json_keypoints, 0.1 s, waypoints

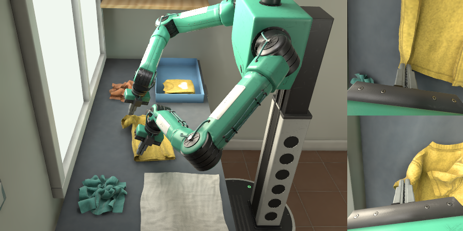R 587 -90 872, 31 -14 -94, -93 -24 -27, 1. L 535 142 826, 40 -2 -92, -92 -8 -39, 3. Base. Camera 460 1300 1782, -4 -83 -55, -100 3 3
{"right": {"points": [550.7, -72.8, 985.1, 597.4, -87.5, 875.0, 577.5, -92.6, 869.3]}, "left": {"points": [486.9, 144.3, 936.1, 524.1, 140.9, 821.5, 544.9, 142.8, 830.5]}, "base": [0.0, 0.0, 0.000]}

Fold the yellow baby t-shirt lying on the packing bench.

{"right": {"points": [502.9, -70.3, 984.0, 561.5, -92.2, 881.1, 543.2, -94.4, 873.2]}, "left": {"points": [458.2, 143.9, 931.1, 510.1, 139.7, 822.2, 532.0, 141.4, 835.6]}, "base": [0.7, 0.1, 0.000]}
